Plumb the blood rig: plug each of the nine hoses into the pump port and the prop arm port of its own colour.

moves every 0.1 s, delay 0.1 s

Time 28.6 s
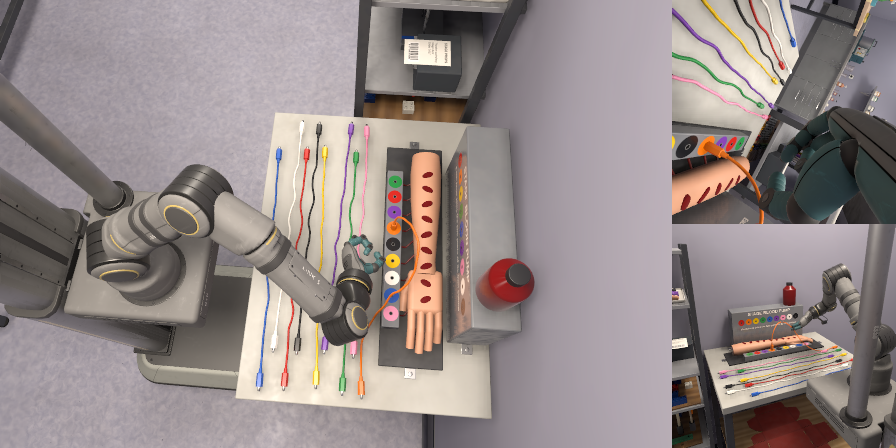C570 R516732321567556549436510576006t515526590i515553592m505536562e445663320

R482516454458478535500
R488518461455478532500
R491520466453478529500
R495527469452477525500
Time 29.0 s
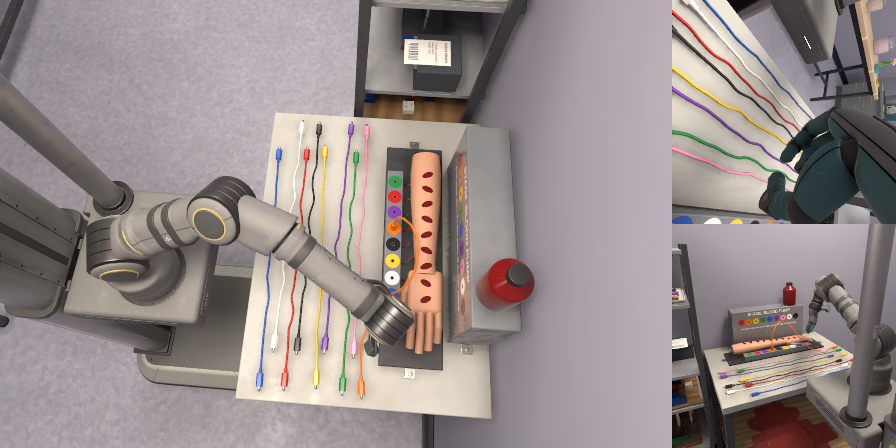C570 R508738305526593526414510551006t515526590i515553592m505536562e453673320

R498534471451477522500
R500542473452477518500
R502548475455478514500
R502548477466482510500e506554523
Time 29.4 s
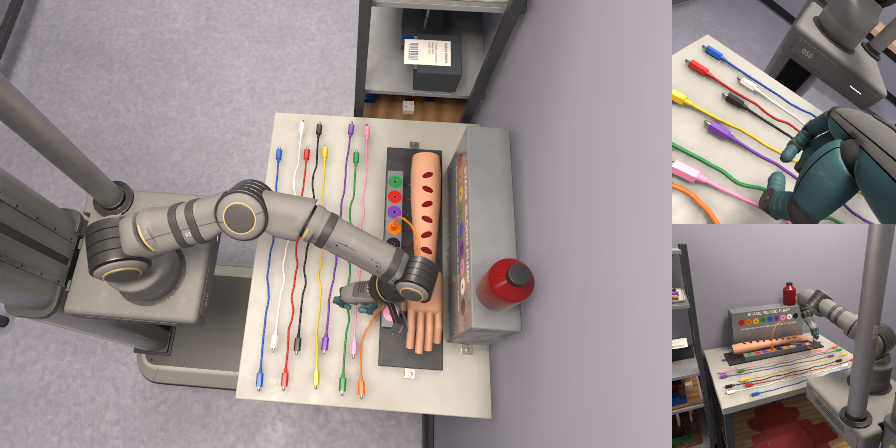C570 R506750294501597476403507522006t515526590i515553592m505536562e459688327

R502544478479488505500e504546513
R501531484490494502500e504530503
R500517491
hold
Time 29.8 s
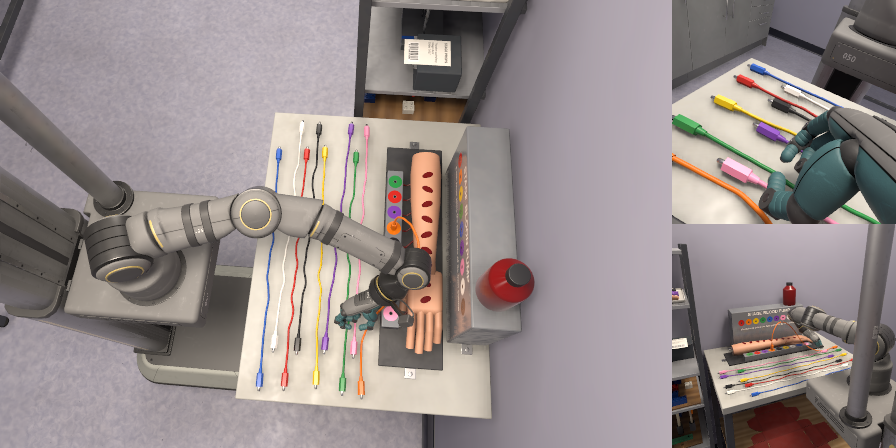C570 R507763287499588453400503508006t515526590i515553592m505536562e461703332

hold
hold
hold
R500508496
R500516492500501500500
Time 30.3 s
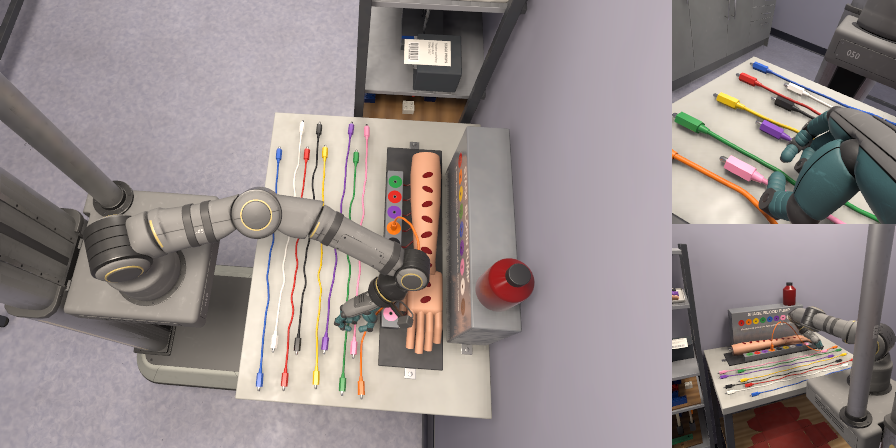C570 R507763287500588453400504508006t515526590i515553592m505536562e461704332

R499521490
R499518491
R499514493
R500511494
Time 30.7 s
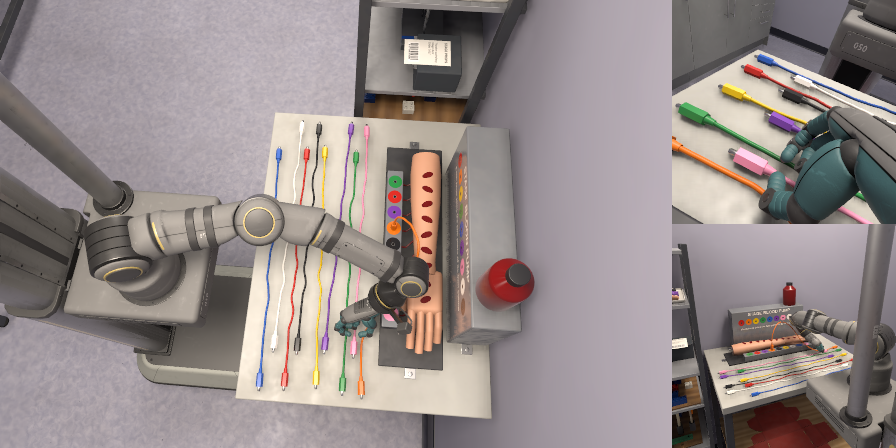C570 R506769284499588453400504508006t515526590i515553592m505536562e462707329

R500508496
R500504497
Rt500500501
hold
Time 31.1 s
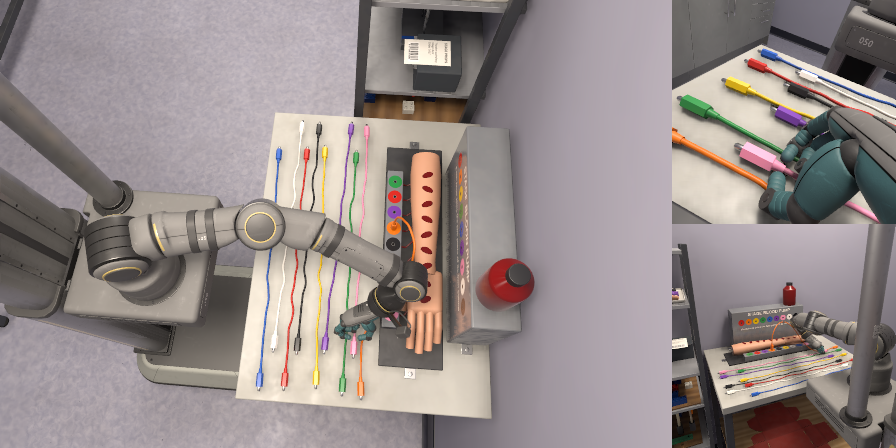C570 R506771283499588453400504508005t515526590i515553591m505536562e462709328

hold
Ri500500501
Rt500504500i500496501
hold
Rt500504500i500496501
Rt500503500i501495500
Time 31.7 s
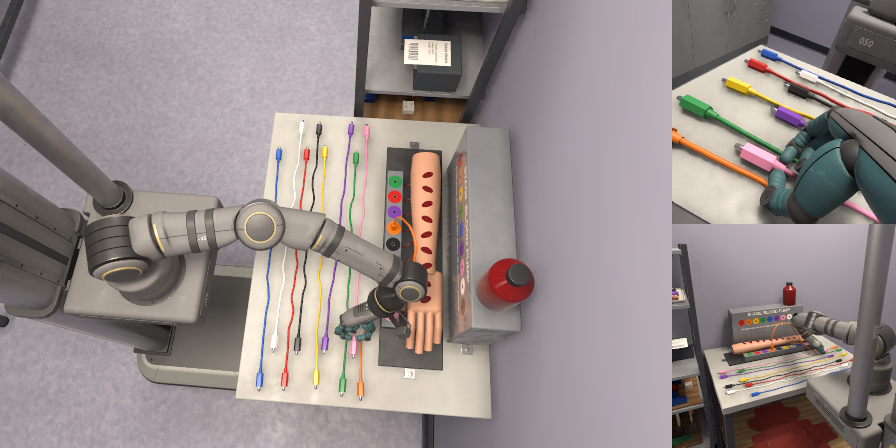C570 R506771283499588453400504509001t515529591i515550591m505536562e462709328

Rt500503500
Ri500495500
Rt500501499i500498499
Rt500506497i501494497m500500498
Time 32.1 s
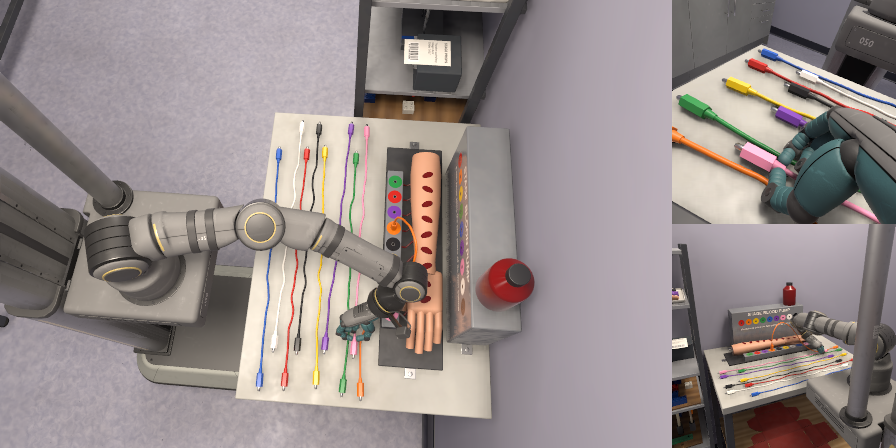C570 R506771283499588453400504509000t515531591i516547592m505536562e462709328

Rt501510494i502490494m500500497
Rt501511494
R500493499501500499500m500500497
R500478499503500497500
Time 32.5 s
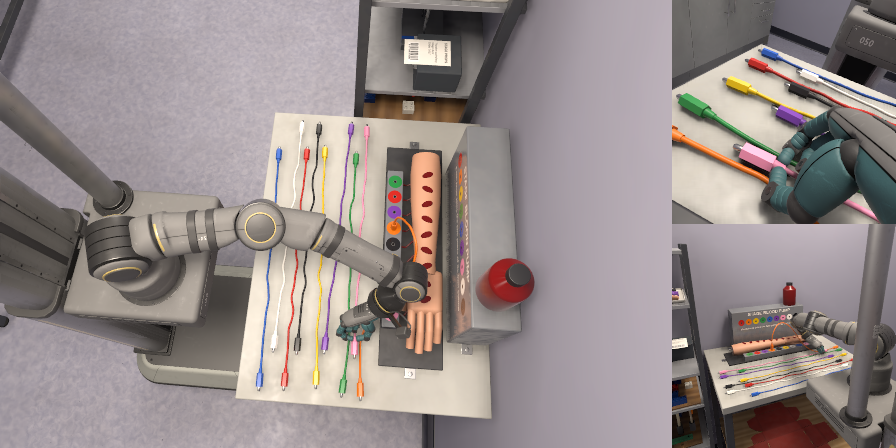C570 R506772283499588453400504508000t516531590i517547591m505536559e462709328

R500459499509502493500m500500497
R501444501518505487500i501490495
R502438503528511481500
R503438505538516476500m500500498
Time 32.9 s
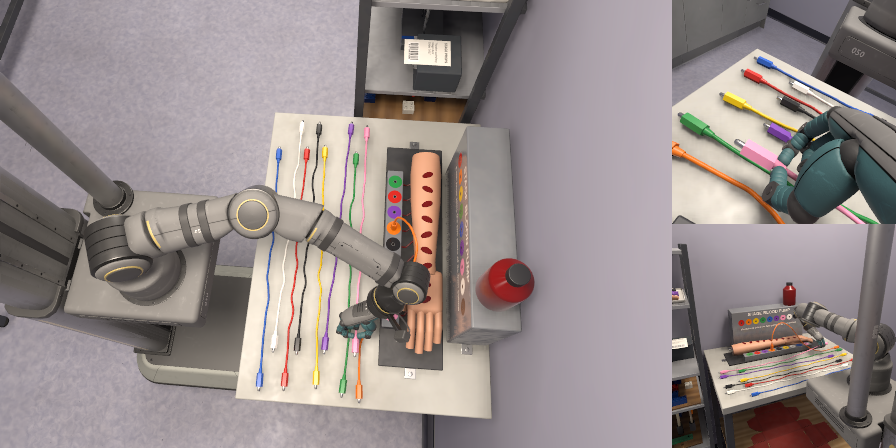C570 R507759283506593464401512512000t515532590i516546591m505536556e461699330

R503444505543521472500
R502453505544525470500
R502462505540529467500t501511494i502490494m500501498
R502469506536531464500
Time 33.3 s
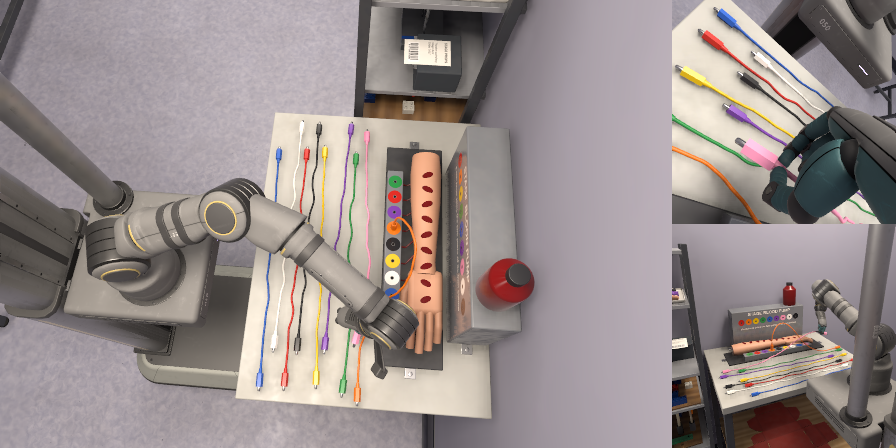C570 R509741286534594504415528545000t515532590i516546591m505536555e456678323

R503475508531535463500
R504482511528539464500
R506490514527543468500
R509499517526546472500
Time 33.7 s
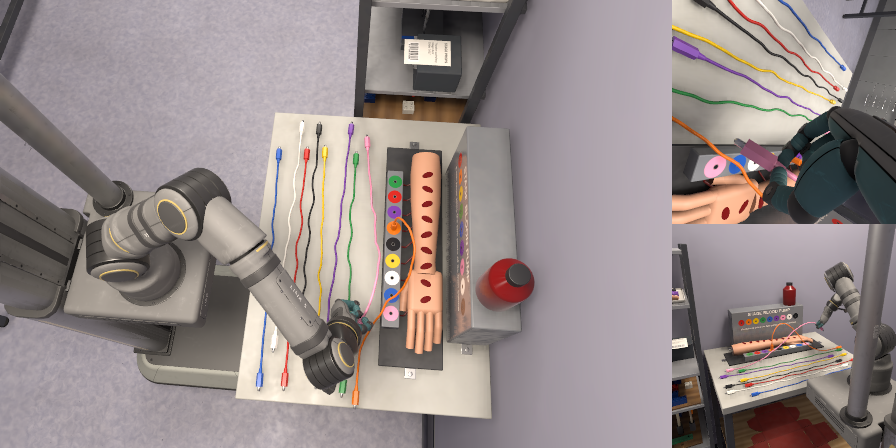C570 R512732290573568512456533583000t515532590i516546591m505537553e445662318

R514510518526546478500
R521523518525544485500e498500508
R527533514521535491500e516515509
R530540508515523496500e529527508
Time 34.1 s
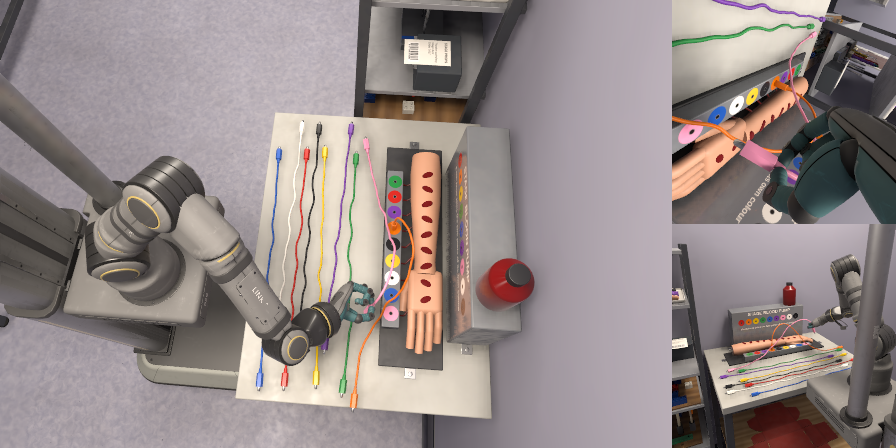C570 R517735295587547486510510599000t515532590i516546591m505537553e437655319

R530539502508512498500
R529534499
R524525499
hold
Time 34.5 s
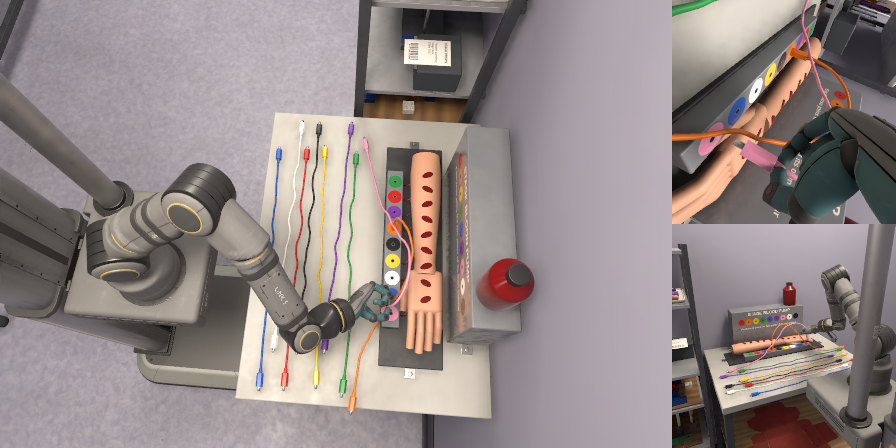C570 R527747296585547477526500597000t515532590i516546591m505537553e446664321

R506506500
hold
hold
hold
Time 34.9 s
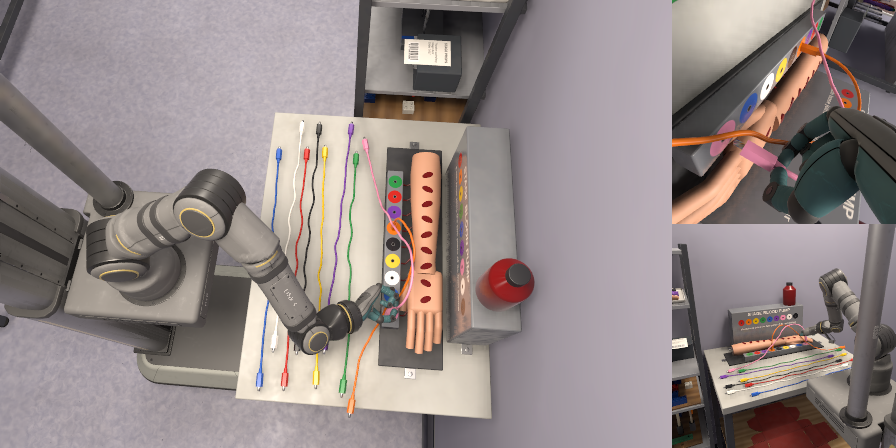C570 R529750296585547477526500597000t515532590i516546591m505537553e449667320

hold
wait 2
R502502499
R503504499
R503507499
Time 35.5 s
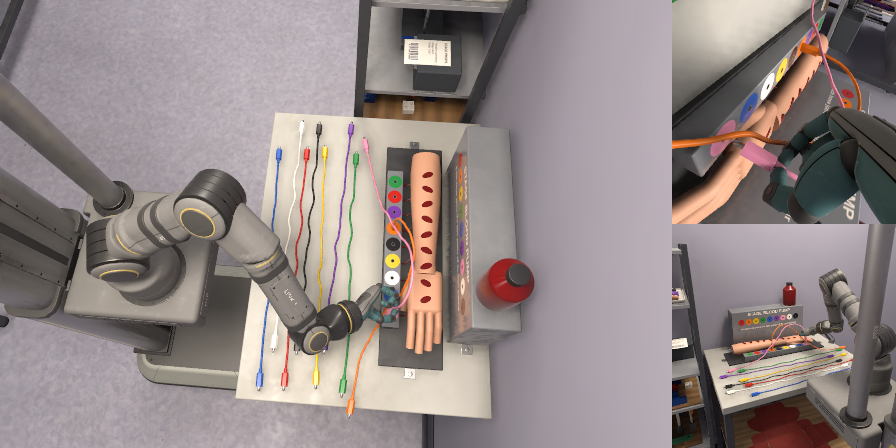C570 R530750296585547477525500597000t515532590i516546591m505537553e449668320

R502509499
R500508499
hold
R498502500
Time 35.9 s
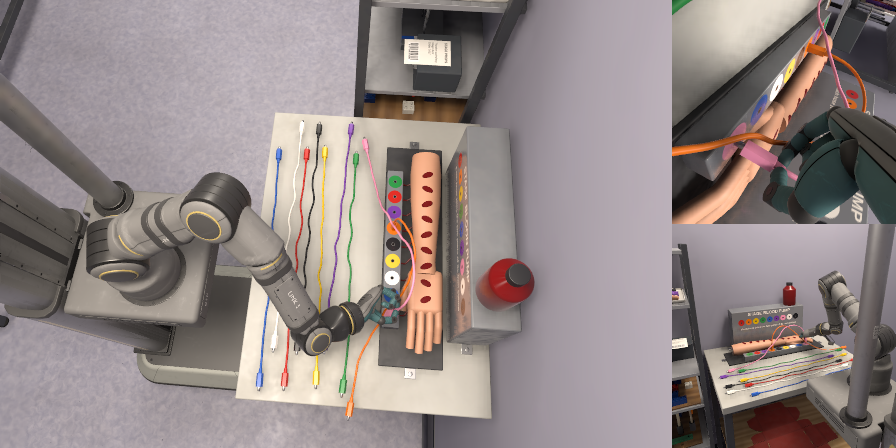C570 R530753295585547478525500597000t514532590i516546591m505537553e451670320

R495501499
R494501499
R493502498
R495502498
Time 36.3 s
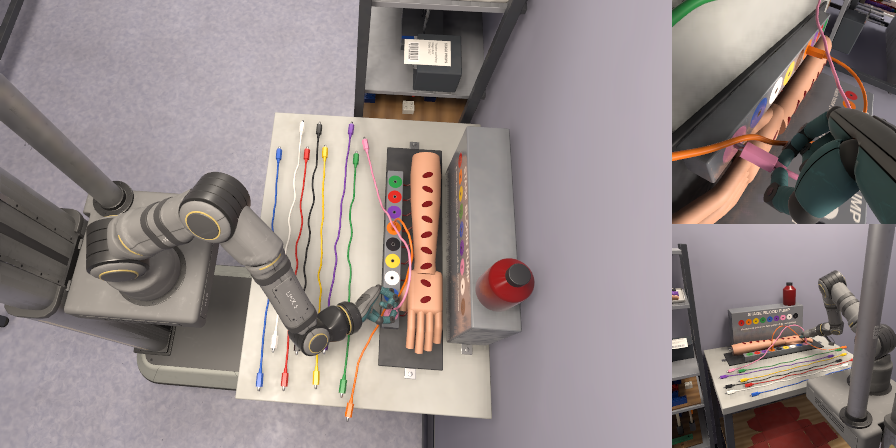C570 R529752296586547478525500597000t514532590i516546591m505537553e451669320

hold
R498502499
hold
R499502499
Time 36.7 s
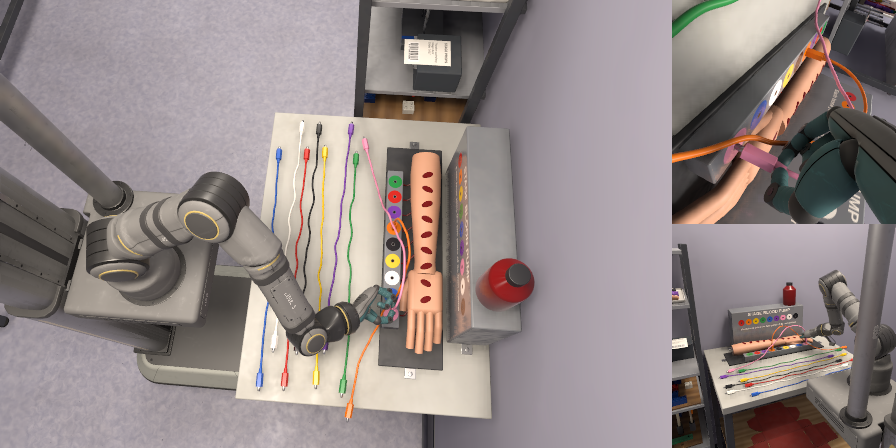C570 R528752296586547478525500597000t514532590i516546592m505537553e451669320

hold
R499504498t503517489i503484489
R499506497t505524482i505478481
R498508497t505524481
R498511496t506524481i506477480
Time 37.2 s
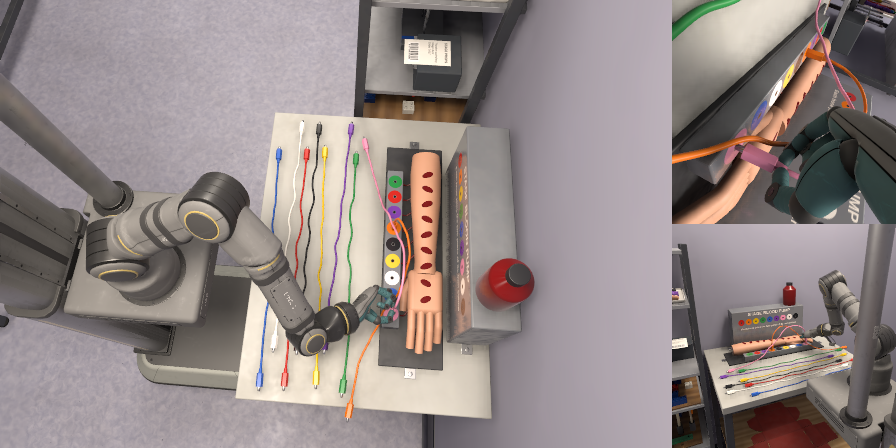C570 R528753295586546478525500597000t513532590i516546592m505537553e451669320

R498513495
R498516495
R497517495
R497517495
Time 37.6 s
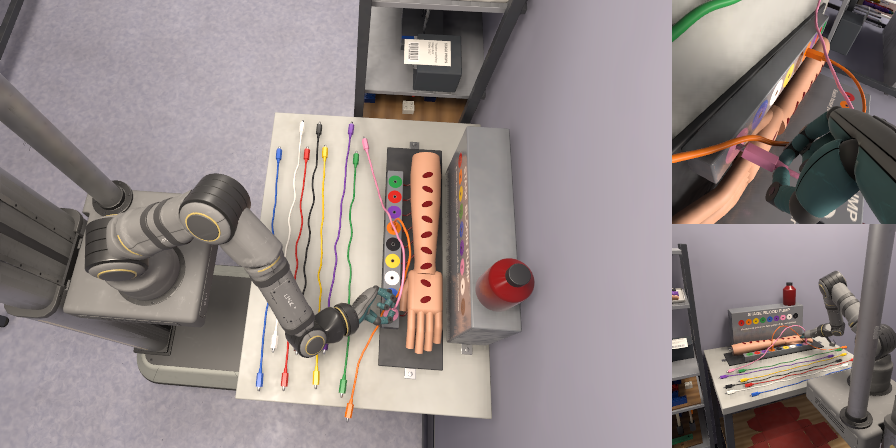C570 R528754295586546478525499597000t514533590i515547592m505537553e451670319

R499508497
R498505498
R498503499
R499500500
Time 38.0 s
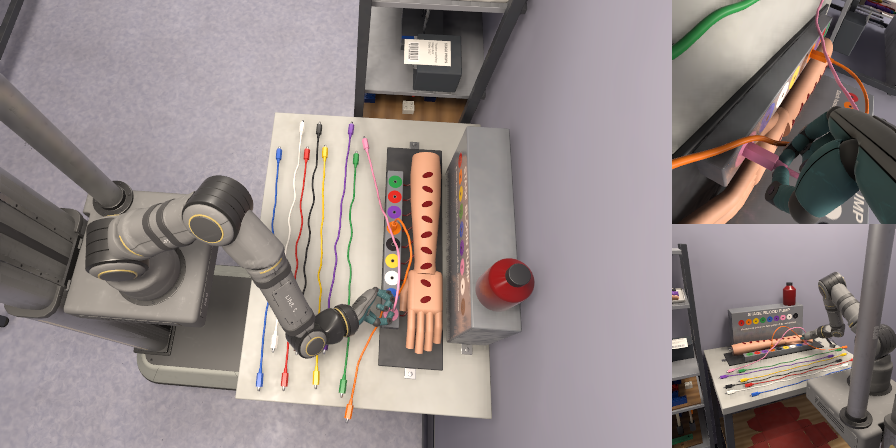C570 R528755295586546478525499597000t514533590i515547592m505537553e452671319

R499499500
hold
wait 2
Rt504522483i505478482
Rt502512492i503488491m500500502
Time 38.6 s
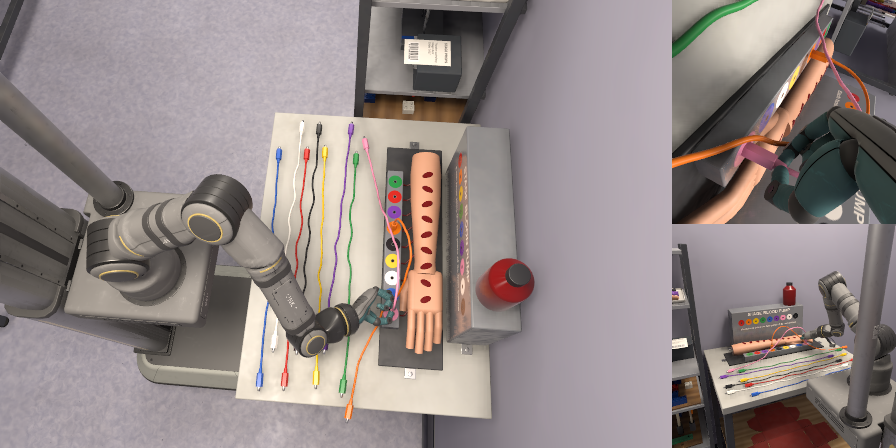C570 R528754295585547478525500597000t514533590i516546592m505537553e451670319

Rt501499499i500501498m500499506
Rt500494501i499506500
Rt500493501i499506500
Rt500493500i499506500m500500502
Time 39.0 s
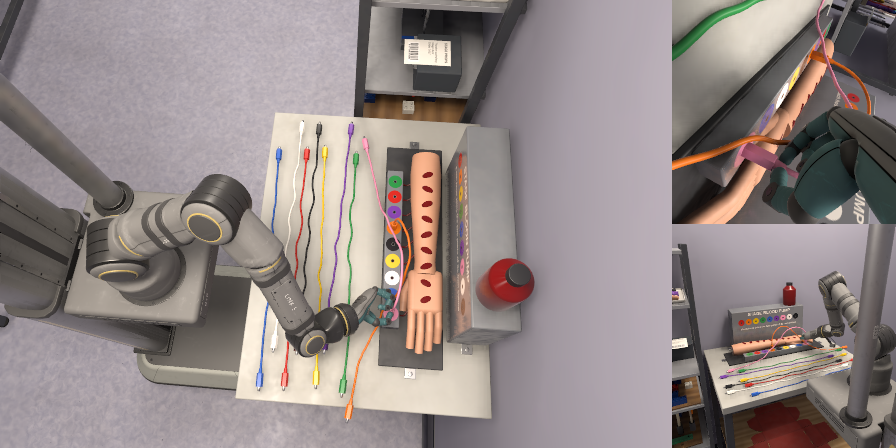C570 R528754295585547477525500597001t515530590i515550591m505536558e451670319

Rt500497500i500502500m500500502
hold
R495497501t500501500i500499500m500500502
R486492504m500500502
R481481509501503501500
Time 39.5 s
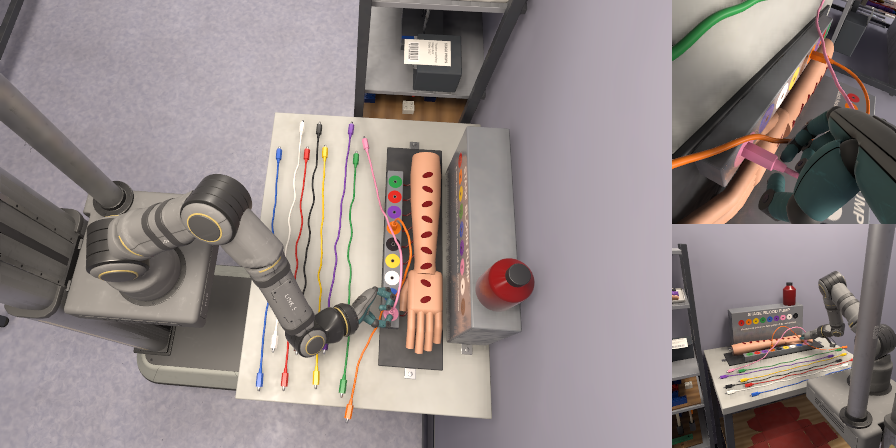C570 R527754295585547477525500597006t514526590i515553591m505536561e451670319

R482469515502507503500
R489458526504516508500
R494448541508525513500
R497451555513534520500
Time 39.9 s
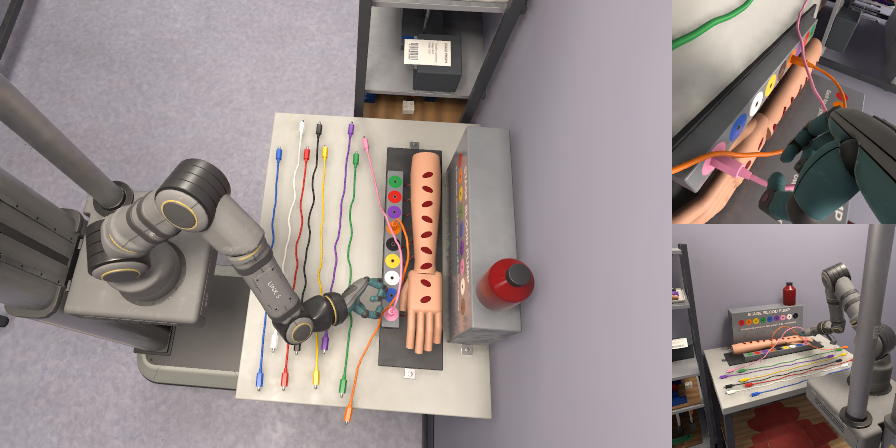C570 R522746299582550472532499595006t514526590i515553591m505536562e442660322

R496463567519540526500
R494481573525542530500
R493494576529543530500
R492504576533541529500
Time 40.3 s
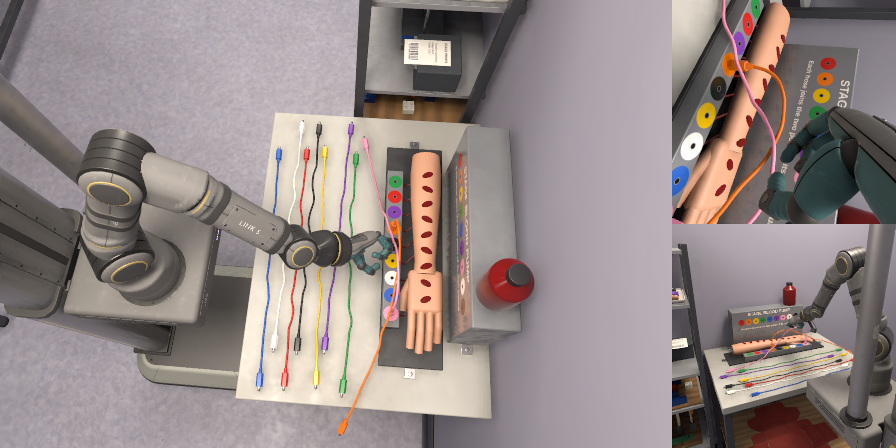C570 R520733319551574456568496573006t514526590i515553591m505536562e421647326

R491513576537539526500
R490520576540536523500
R489525575543534520500
R488530573543531516500
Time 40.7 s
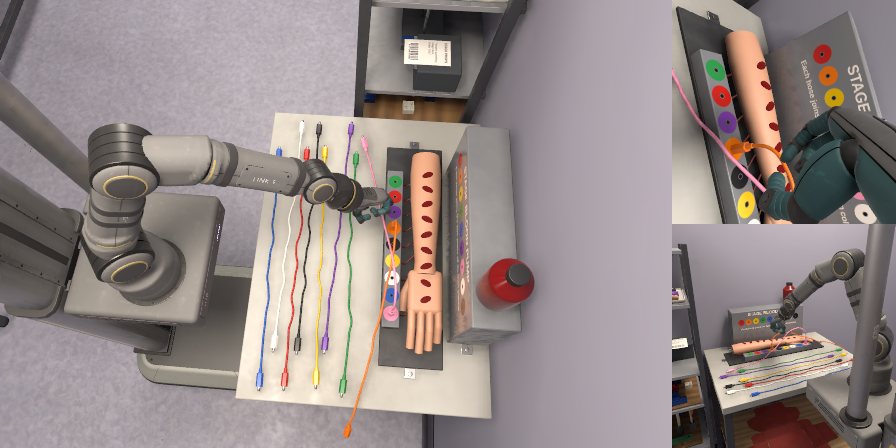C570 R516737345508597478594500534006t514526590i515553591m505536562e424649329

R488535570542527512500
R488541565537522509500
R488545559532518506500
R490545549524513503500
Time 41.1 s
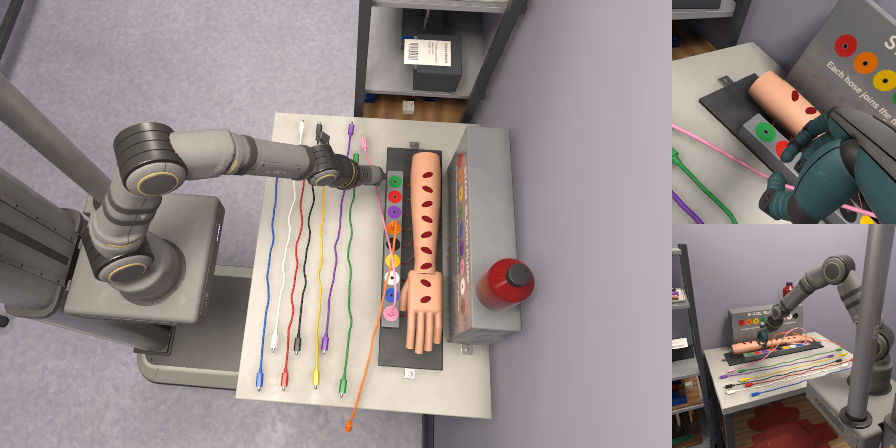C570 R512748371492596526600507503006t514526590i515553591m505536562e432654332

R493542537515508501500
R496533523508504500500
R498520511
hold
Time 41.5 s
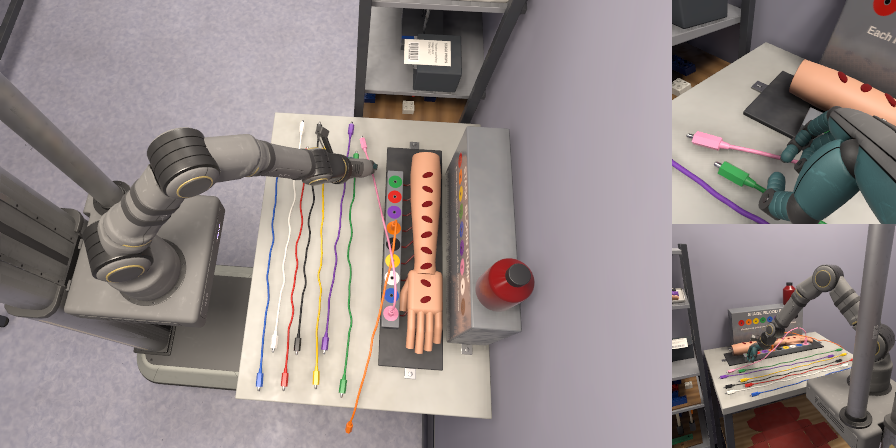C570 R509762386494588547599511493006t514526590i515553591m505536562e440662335

R500501500
hold
hold
hold
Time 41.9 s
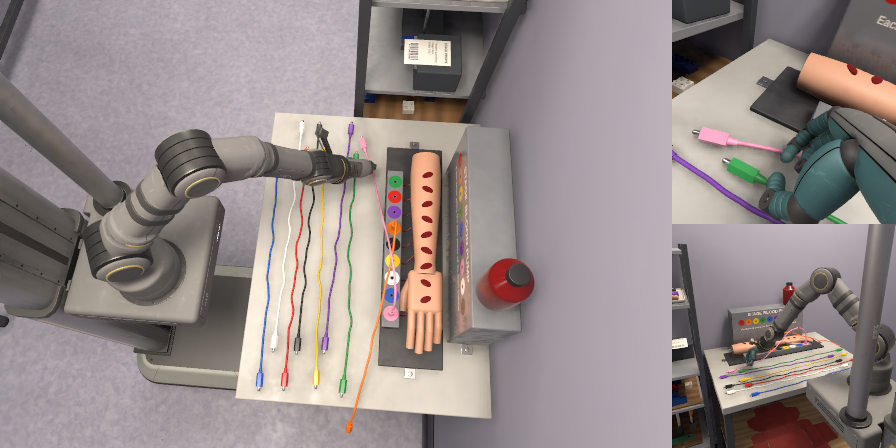C570 R509764387494588548599511493006t514526590i515553591m505536562e442663335

R500507501
R499515503
R498519505
R498516505
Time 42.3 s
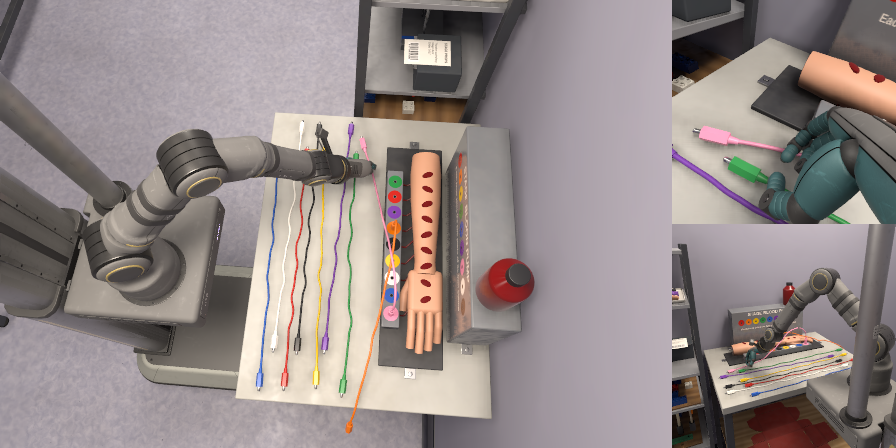C570 R509766388494588548599511493006t514526590i515553591m505536562e443664336

R499512505
R500510504
hold
R500503501
